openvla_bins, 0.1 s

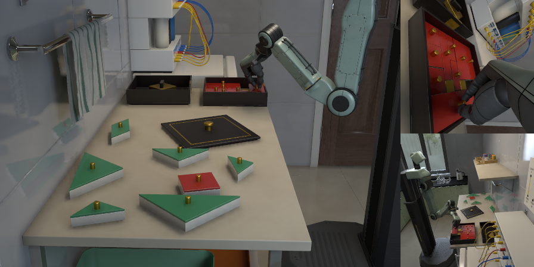R 227 -203 1879, 30 75 59, -65 -30 70, 2, tips 20 40 148, 22 67 150, 8 55 76, -13 52 68. Base. Camera 1332, 0 -94 -34

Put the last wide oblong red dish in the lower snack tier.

128 132 129 126 128 128 1 128 128 128 128 128 128 128 128 128 128 128 128 128 128 128
